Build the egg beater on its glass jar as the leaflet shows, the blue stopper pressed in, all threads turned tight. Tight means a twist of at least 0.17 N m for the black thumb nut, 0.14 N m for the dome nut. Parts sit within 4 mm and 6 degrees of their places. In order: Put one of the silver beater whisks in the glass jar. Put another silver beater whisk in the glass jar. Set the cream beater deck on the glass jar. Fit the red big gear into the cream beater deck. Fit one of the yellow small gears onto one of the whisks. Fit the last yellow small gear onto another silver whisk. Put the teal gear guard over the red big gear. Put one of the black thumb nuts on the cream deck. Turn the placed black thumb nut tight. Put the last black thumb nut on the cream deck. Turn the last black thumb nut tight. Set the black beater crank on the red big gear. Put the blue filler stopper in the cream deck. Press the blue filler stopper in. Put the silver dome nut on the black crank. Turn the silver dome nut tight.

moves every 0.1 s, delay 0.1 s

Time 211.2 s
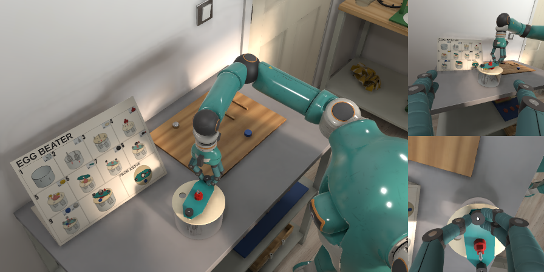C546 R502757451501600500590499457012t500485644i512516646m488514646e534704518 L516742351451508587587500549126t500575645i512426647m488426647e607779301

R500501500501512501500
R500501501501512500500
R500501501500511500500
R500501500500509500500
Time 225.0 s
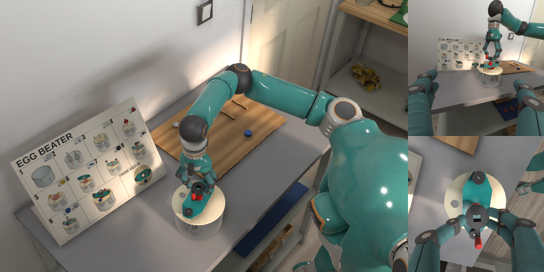C546 R496748435504600499595496470032t500476645i512526647m488525647e526701502 L516742351451508587587500549126t500575645i512426647m488426647e607779301

R500505500
R500505500
R500505500501499499500
R500506500
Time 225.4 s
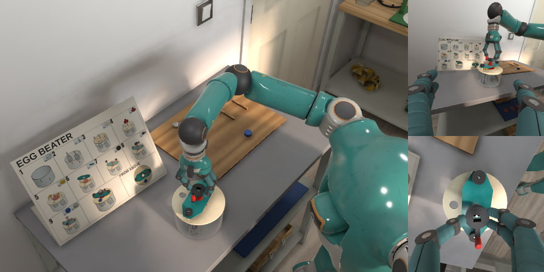C546 R496750435505600499595495470032t500476645i512526647m488525647e526702502 L516742351451508587587500549126t500575645i512426647m488426647e607779301

R500505500500500500500
R500505501
R500505501
R500500500
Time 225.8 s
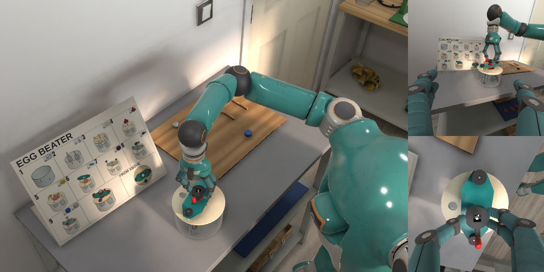C546 R496752435505600500595495470032t500476645i512526647m488525647e525703502 L516742351451508587587500549126t500575645i512426647m488426647e607779301

hold
hold
hold
hold
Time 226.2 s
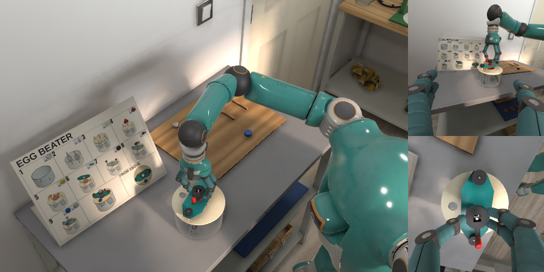C546 R496752435505600500595495470032t500476645i512526647m488525647e525703502 L516742351451508587587500549126t500575645i512426647m488426647e607779301

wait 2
R500501500
R500503500
R500504500
R500504500
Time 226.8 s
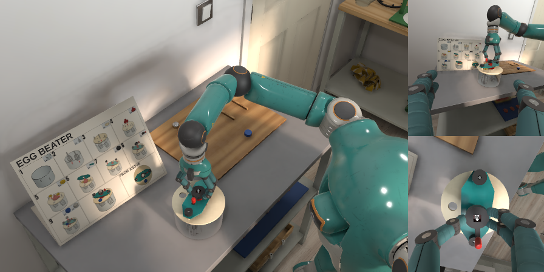C546 R496753435505600500595495470032t500476645i512526647m488525647e525703502 L516742351451508587587500549126t500575645i512426647m488426647e607779301

R500504500
R500504500
R500504500
R500504500
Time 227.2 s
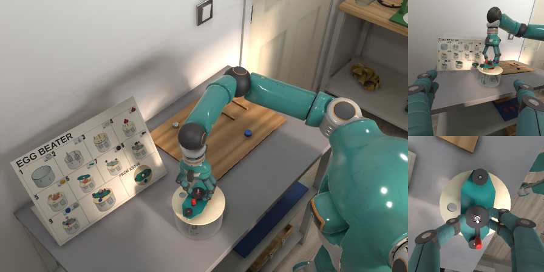C546 R496754435505600500595495470032t500476645i512526647m488525647e525704502 L516742351451508587587500549126t500575645i512426647m488426647e607779301

R500504500
hold
Rt500529488i500473489
R500503501
R501502500
hold
